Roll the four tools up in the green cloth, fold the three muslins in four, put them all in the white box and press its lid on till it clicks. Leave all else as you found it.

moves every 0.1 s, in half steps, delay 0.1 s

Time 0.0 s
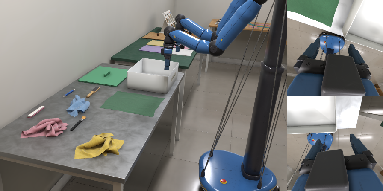C523 R574648833500600500515500599094e637612790 L547654733500600500515500599094e612607689

hold
E510497
E534488
E568477
E599467
E618460
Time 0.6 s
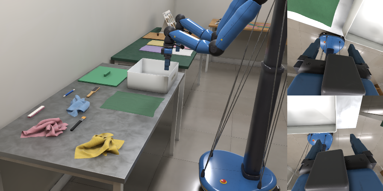C523 R574648833500600500515500599094e637612790 L547654733500600500515500599094e612607689

E621459
E606464
E576474
hold
hold
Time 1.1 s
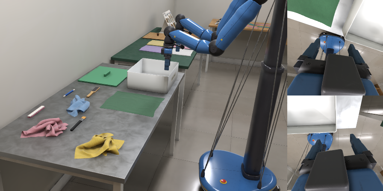C523 R574648833500600500515500599094e637612790 L547654733500600500515500599094e612607689

hold
hold
hold
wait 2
R504502498500494500500 L496500479500504502500
R508504497500488500500 L492500459500506502497
